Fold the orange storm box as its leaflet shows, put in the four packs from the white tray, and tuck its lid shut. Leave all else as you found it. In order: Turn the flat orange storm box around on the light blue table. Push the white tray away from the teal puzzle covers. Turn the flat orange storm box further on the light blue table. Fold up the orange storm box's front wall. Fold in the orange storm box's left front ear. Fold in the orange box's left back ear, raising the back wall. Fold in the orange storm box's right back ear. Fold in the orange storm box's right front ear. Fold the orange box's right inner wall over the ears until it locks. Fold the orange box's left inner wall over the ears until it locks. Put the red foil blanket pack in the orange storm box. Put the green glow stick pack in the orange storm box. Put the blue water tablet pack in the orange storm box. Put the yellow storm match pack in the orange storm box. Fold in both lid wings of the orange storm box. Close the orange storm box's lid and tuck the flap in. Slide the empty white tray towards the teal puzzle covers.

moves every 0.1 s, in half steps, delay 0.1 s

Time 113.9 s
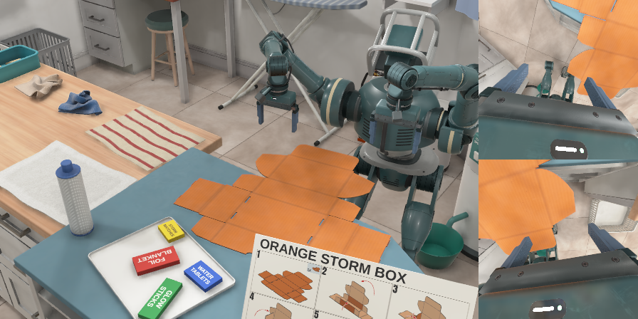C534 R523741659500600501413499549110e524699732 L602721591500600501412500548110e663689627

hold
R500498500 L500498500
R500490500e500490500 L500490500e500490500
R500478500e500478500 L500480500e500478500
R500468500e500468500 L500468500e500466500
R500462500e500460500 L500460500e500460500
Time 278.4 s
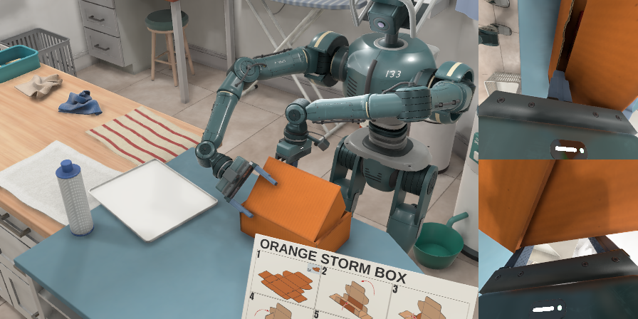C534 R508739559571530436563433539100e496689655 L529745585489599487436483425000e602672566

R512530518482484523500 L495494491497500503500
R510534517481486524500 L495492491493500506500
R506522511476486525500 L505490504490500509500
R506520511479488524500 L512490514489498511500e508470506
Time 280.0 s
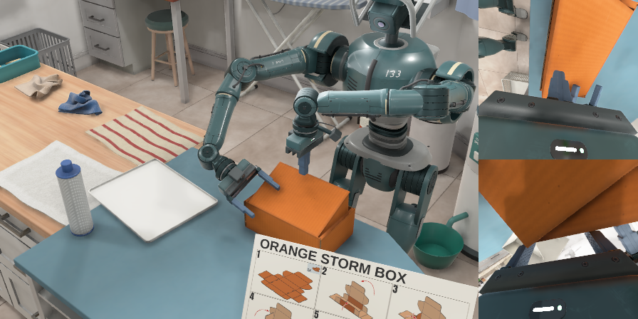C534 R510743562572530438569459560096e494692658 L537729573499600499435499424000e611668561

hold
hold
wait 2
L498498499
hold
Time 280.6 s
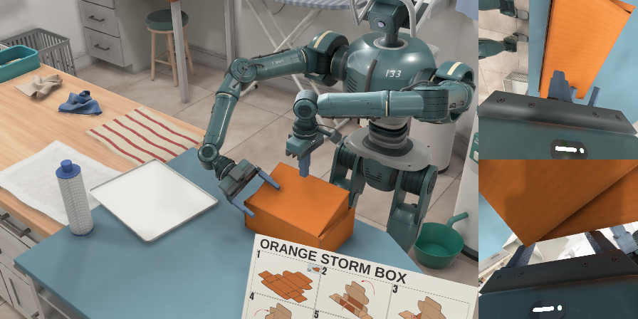C534 R510743562572530438569459560096e494692658 L537730572500600500435500424000e611669560

hold
hold
L509528508
L519554517500502500500
L519564517
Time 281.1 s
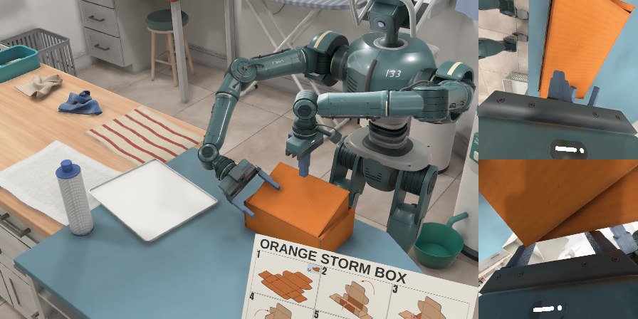C534 R510743562572530438569459560096e494692658 L538731573500600500435500424000e611669560

R500500500499500502500 L513558514
R493480501498504506500 L508550508e500514496
R487464505496510509500 L505542504
R476462516493518517500e479458554 L502534501
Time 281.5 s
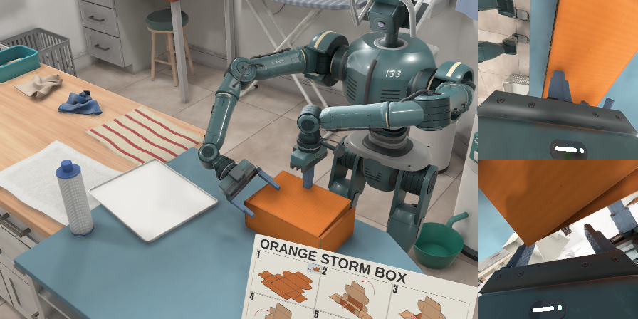C534 R510742562571531437570461560096e494690659 L541743576500600500434500425000e612673558

R464476528491522522500e477460575 L500528500
R457480534491524527500e478466578 L500520500
R455482535490526528500e482470577 L500506500
R455484535488526528500e488474575 L509480499
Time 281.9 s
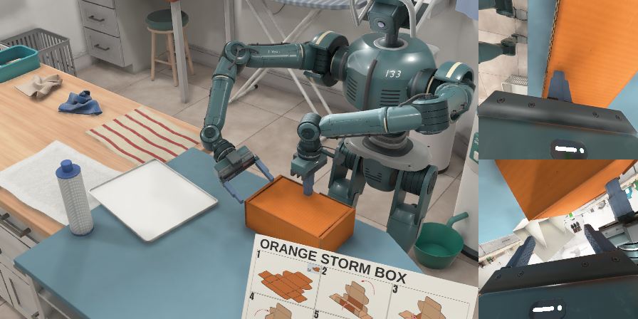C534 R503736567556537426583475550096e490682673 L541748576500600500434500425000e612676558

R456488538489524526500e493478569 L520450498500500500540
R458488538491526527500e495484568 L543432492502500501540
R459492539490526528460e496494570 L566436489502500501540
R459498539488526528460e495512568 L581446482500500500540
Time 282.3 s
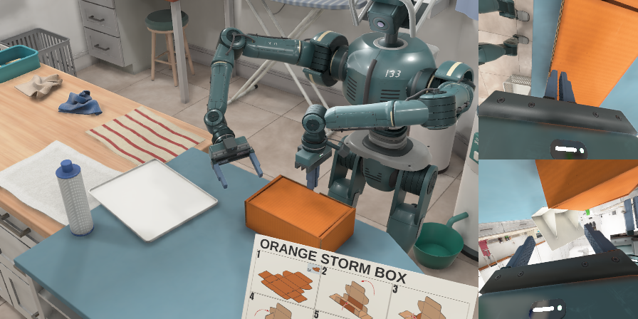C534 R494733575533539414594497534096e488677688 L545740575500600500434500425010e617671556

R461504540489526526460e494530569 L585454480
R463508541490524524468 L572464483
R462512543492524525500 L557474487
R460516544492524523500 L531486494
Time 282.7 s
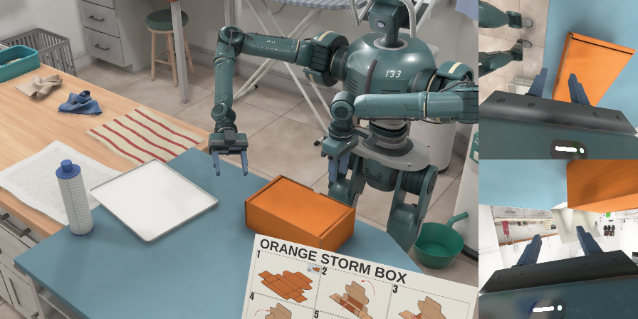C534 R486733584509536407597517516064e486683703 L562730571499600500434499425046e634666552

R454518546496524520500 L512496497
R444520550506524507500e513540551
R436522553517524492500e509494536
R431526555522524483500e506466522 L500500500e497498501
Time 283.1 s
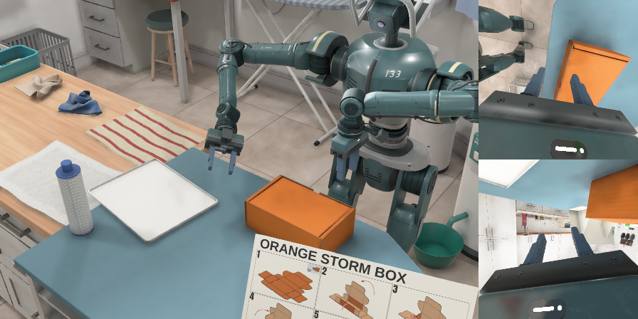C534 R477737594488535407596529499050e488698717 L566729570499600500434500425050e639665551

R428528556523524482500e505460513 Le497498503
R428530556524524480500e506476516
R428530556524524480500
R430532557524524480500
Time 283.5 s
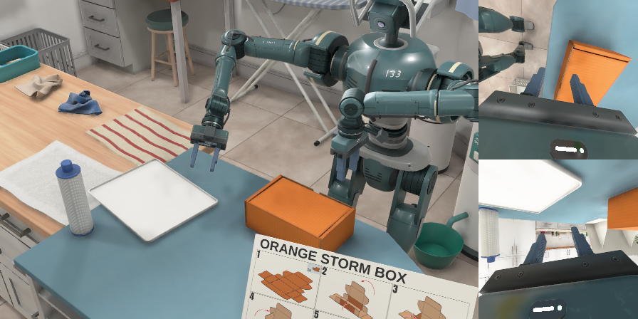C534 R462743605478552417597518486050e490692721 L566729570500600500434500425050e638665551

R431530555523524482500
R430530557524524480500
R430530557526524480500
R429530555525524482500
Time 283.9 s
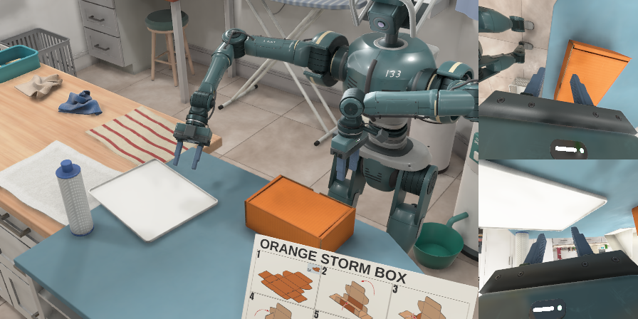C534 R447750618474568432595508471050e490692721 L566729570500600500434500425050e638665551

R429530555525524482500
R435538551523524482500e491494466
R444544544520522484500e488496458
R461550531513514490500
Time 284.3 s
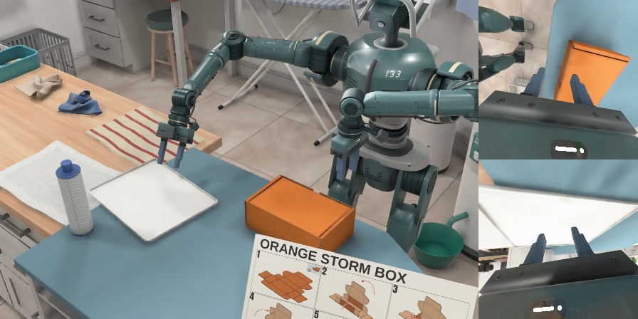C534 R433756629474583450590501456050e488691716 L566729570500600500434500425050e639665551

R480554517
R492540508
hold
hold
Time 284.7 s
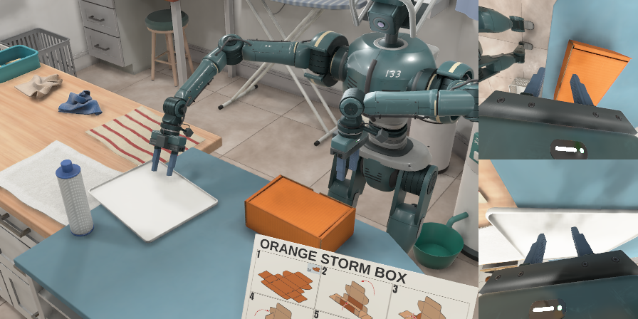C534 R427766634475586456587500451050e487693711 L566729570500600500434500425050e639665551

hold
R500510500
R501520498
R505516489
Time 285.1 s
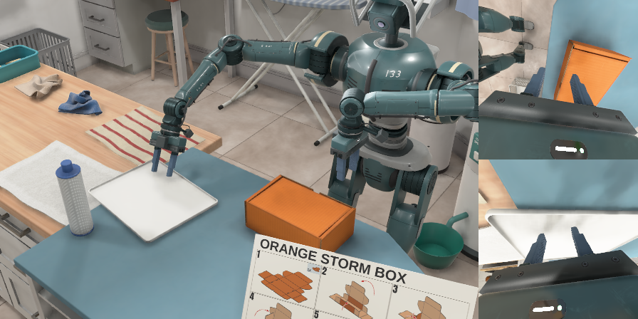C534 R427767634475586456587500451050e487693711 L566729570500600500434500425050e638665551

R508508475
R511508459500502500500
R514508447
R520508437497502501500
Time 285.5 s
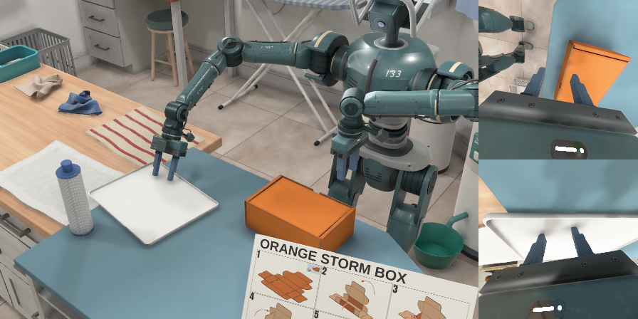C534 R429768629474586456586500450050e486694708 L566728571500600500434500425050e638665551

R527508431497502501500
R533508432497504501500
R538508431497504501500
R543508436497504501500e499498461
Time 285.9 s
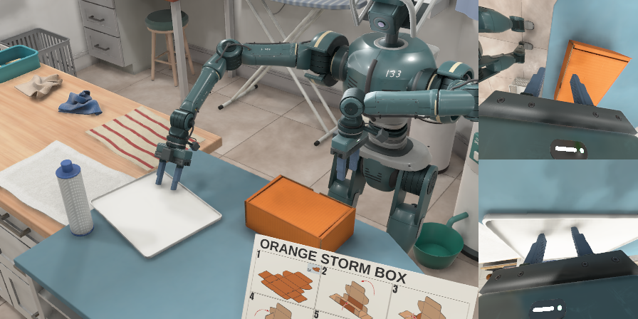C534 R433768616472584455585500447050e485693699 L566728571500600500434500425050e638665551

R544508438497502501500e499502461
R538508451 L498500499
R528508464498500499500
R517508481
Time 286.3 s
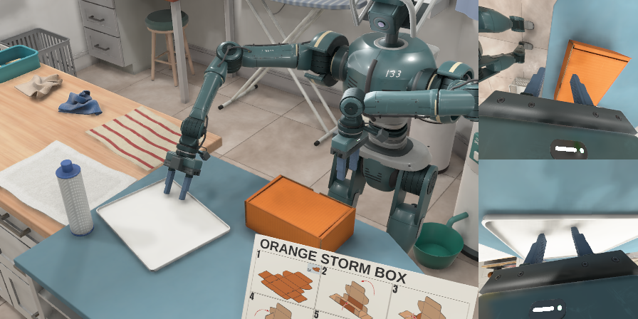C534 R441768604469583453584500445050e485692692 L566728570500600500434500425050e638665551

hold
R503508497501500498500
hold
hold
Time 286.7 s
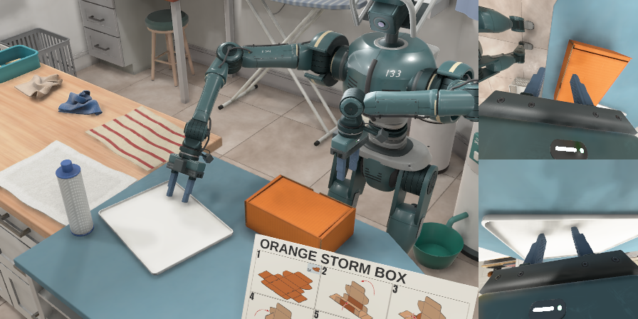C534 R442768601469583453583500445050e485692690 L566728571500600500434500425050e638665551

R511508489500500500500
R519508476497500501500
R529508458497500501500
R533508447495502502500
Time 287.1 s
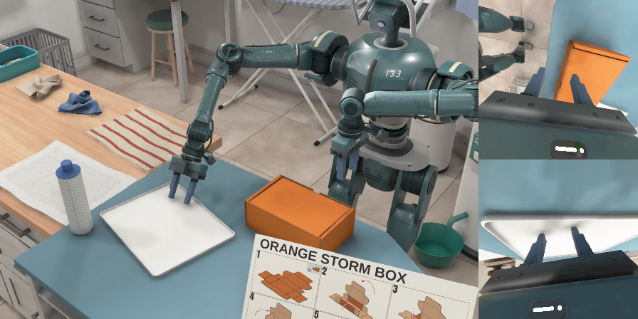C534 R445768598468582452583500444050e485691689 L566728571500600500434500425050e638665551

R531508433494502504500
R524508423494500504500
R514508417492500503500
R504508415492502503500
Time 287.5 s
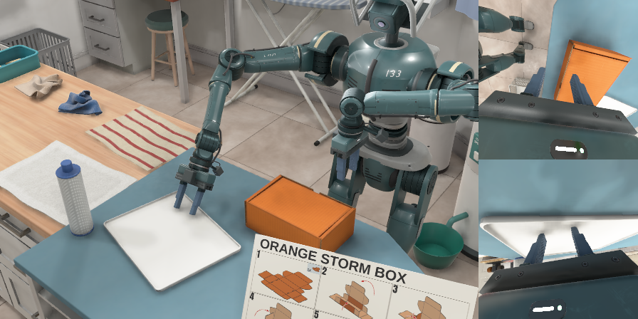C534 R450768584465578449582500443050e487692679 L566728571500600500434500425050e638665551

R497508416494502504500e527522422
R493510414494502504500e533528418
R491510418492502503500e536536426
R490510422492502503500e541544428
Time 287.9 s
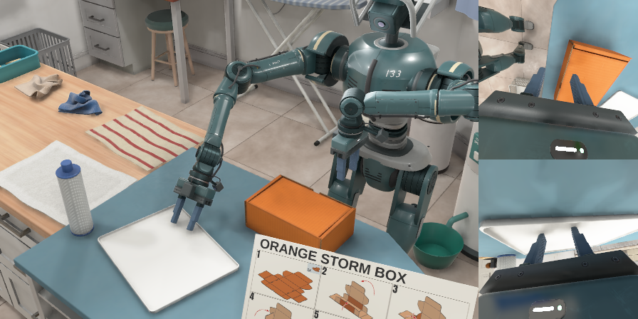C534 R448767566461574445581500442050e492697663 L566729571500600500434500425050e638665551

R491510433494500504500
R495510450497500503500
R498512473
hold
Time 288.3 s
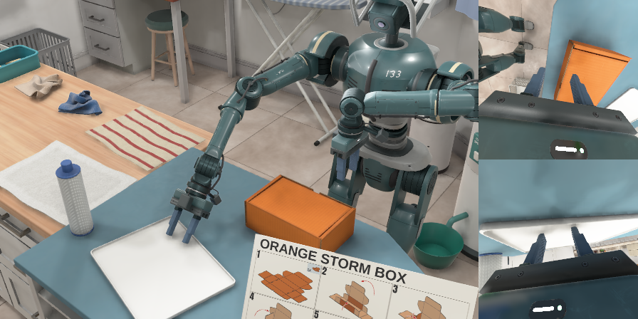C534 R446767554458571443581501441050e500704650 L566728570500600500434500425050e638665551

hold
hold
R502498501501500498500
R502482501
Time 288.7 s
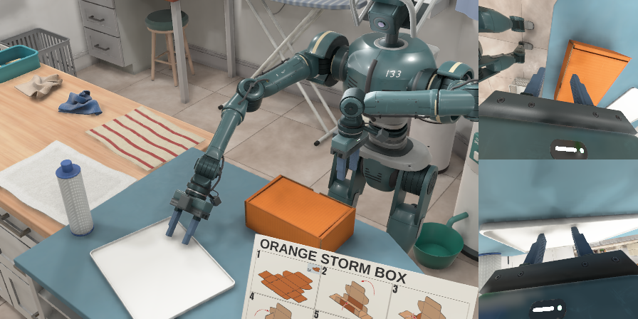C534 R446767554458570443581501441050e501705649 L566728571500600500434500425050e638665551

R503454508
R507434520501500498520
R512428542507500494500
R516434559513500490500
